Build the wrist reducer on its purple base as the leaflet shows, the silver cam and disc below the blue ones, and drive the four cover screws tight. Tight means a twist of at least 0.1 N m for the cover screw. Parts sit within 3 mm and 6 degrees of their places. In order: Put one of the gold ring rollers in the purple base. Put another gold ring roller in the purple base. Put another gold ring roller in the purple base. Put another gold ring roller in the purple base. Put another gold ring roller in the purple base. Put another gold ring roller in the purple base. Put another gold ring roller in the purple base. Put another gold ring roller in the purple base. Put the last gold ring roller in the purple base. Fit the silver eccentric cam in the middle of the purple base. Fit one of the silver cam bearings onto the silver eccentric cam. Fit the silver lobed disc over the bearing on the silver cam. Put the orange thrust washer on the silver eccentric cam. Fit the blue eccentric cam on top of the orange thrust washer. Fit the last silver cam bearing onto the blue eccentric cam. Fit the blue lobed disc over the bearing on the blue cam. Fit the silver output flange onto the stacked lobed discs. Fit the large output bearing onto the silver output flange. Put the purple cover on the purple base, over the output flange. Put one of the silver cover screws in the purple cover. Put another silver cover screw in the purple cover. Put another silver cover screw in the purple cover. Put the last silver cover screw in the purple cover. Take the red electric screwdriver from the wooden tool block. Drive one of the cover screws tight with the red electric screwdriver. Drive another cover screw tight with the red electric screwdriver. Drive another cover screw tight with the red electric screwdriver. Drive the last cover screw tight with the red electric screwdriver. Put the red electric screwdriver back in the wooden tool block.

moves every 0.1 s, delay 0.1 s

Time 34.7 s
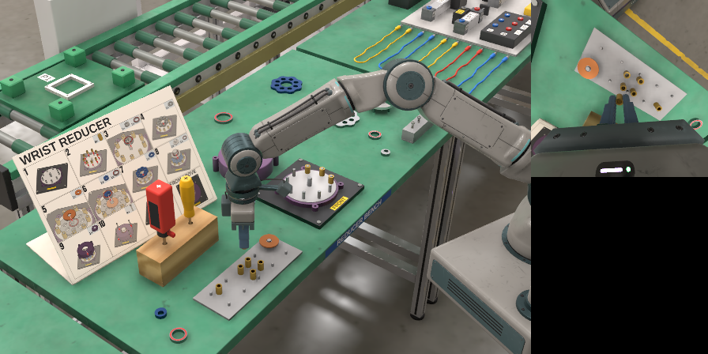C535 R490763565500600500502500400012e571676585

R520493552
R520494552
R520495551
R520496551
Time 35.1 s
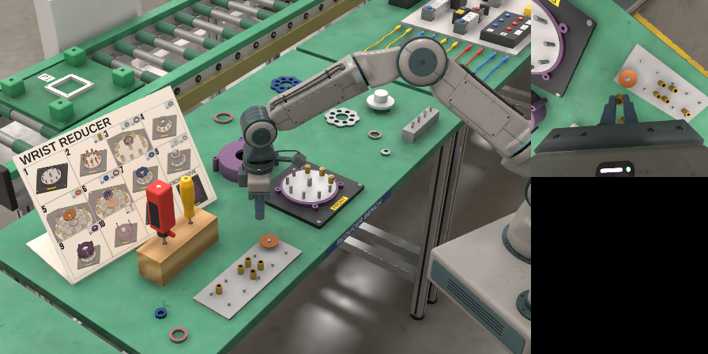C535 R498760587500600500502500400012e579669596

R519496551499500500500
R519498551
R520499552
R520500551
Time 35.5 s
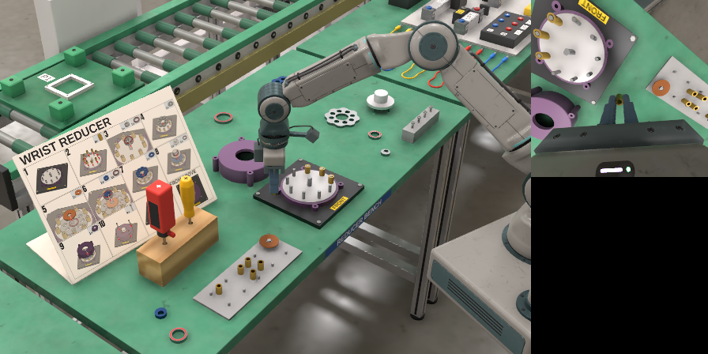C535 R505759608500600499502499400012e587666606

R520501551
R519504549
R517507544
R512509531
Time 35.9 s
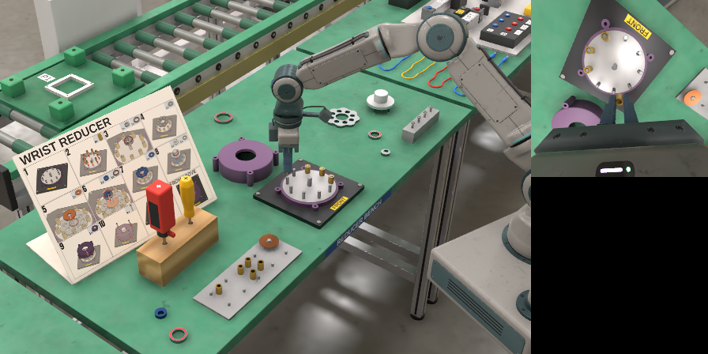C535 R514760629500600499502499400012e593666615

R506510517501500500500e503507511
R502507506
hold
hold
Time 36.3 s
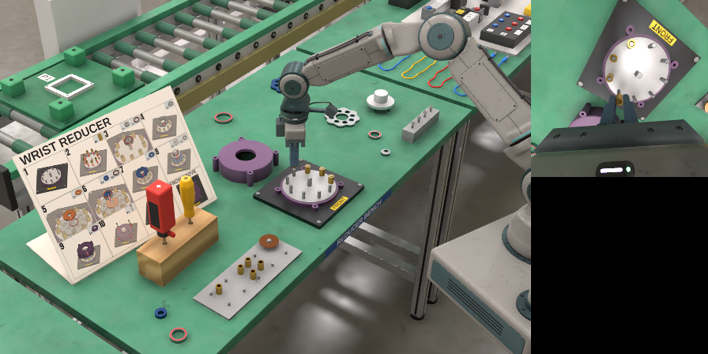C535 R517763638500600500502500400012e595669620

hold
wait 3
R500503501
R500505501
R500507501
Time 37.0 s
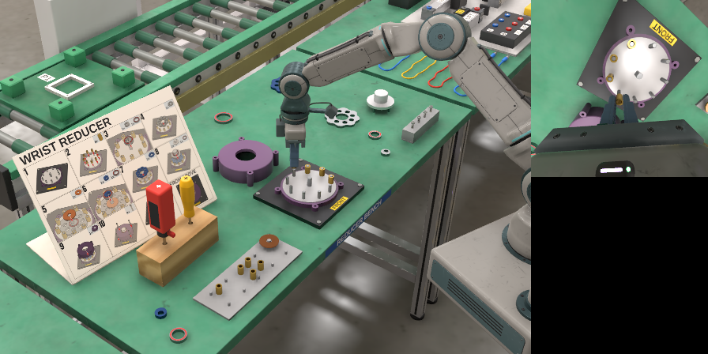C535 R517764638500600500502500400012e595669620

R501507500
hold
hold
hold
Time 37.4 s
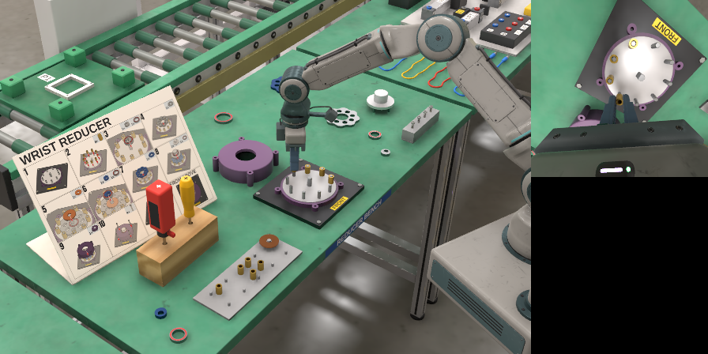C535 R517766638500600500502500400012e594670620

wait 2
R500502500
R500504500
R500507500
R500508500
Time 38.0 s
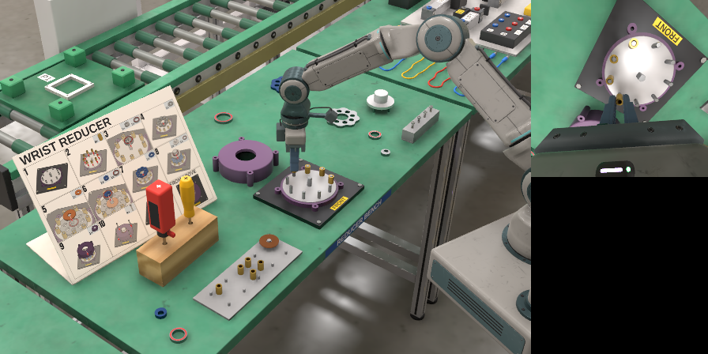C535 R517767638500600500502500400012e594670620

R500507500
R500505500
R500503500
R500501500500500500510
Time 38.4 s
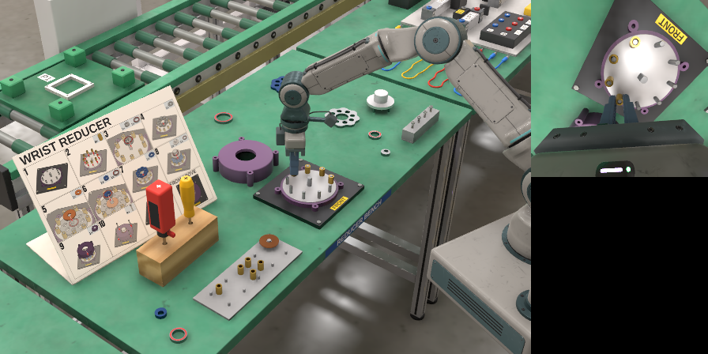C535 R517770639500600500502500400012e593671621

R500500500500500500509
R500499500
R500492500
R499485497500500500503
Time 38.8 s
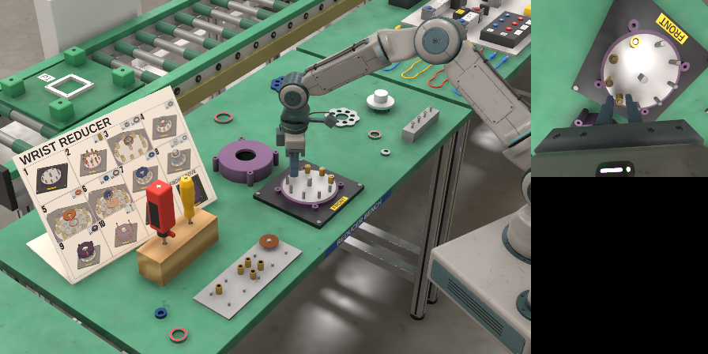C535 R517770639500600500502500400021e593672621

R493481482
R485483465
R479488453
R478493449
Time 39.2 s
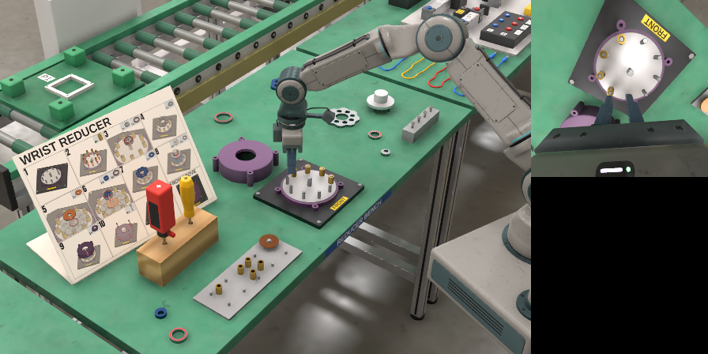C535 R514764632500600500502500400024e592668617

R478495448
R478496447
R478498447
R478499448
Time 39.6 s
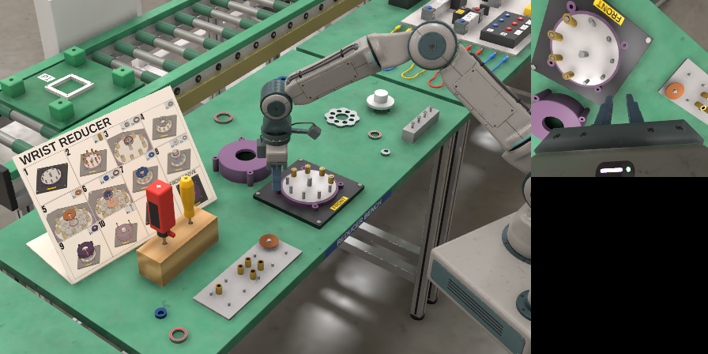C535 R505761610500600500502500400024e585668606

R478500448
R478500447
R478502447
R478502448
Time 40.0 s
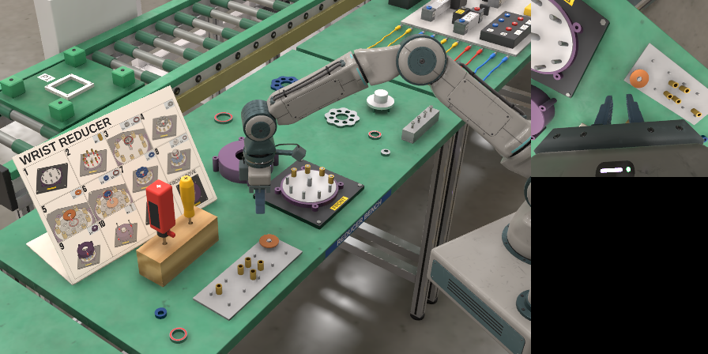C535 R496761588500600500502500400024e577671596

R478504448e480519474
R478504448
R478506448
R478506448
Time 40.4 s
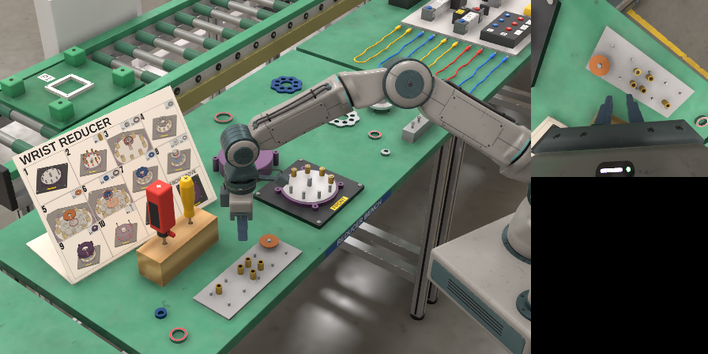C535 R487762566500600500502500400024e569678584

R480509450
R481510455
R486511467
R491510480
